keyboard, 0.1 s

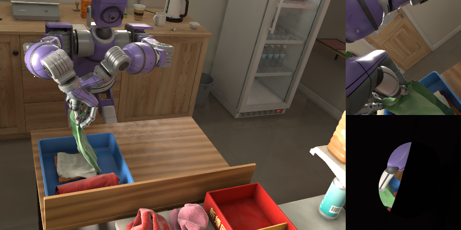R -199 676 992, -11 98 -13, 91 15 38, 0, tips 15 40 125, 19 53 126, 4 49 126, -13 47 122. L -233 675 1076, -11 98 -16, 91 16 38, 0, tips 12 -37 125, 17 -50 125, 4 -52 126, -12 -47 122. Base. Camera 927, 8 52 85, 99 -16 0

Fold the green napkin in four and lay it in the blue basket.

R> d6 r7 w2 L> d6 r7 w3
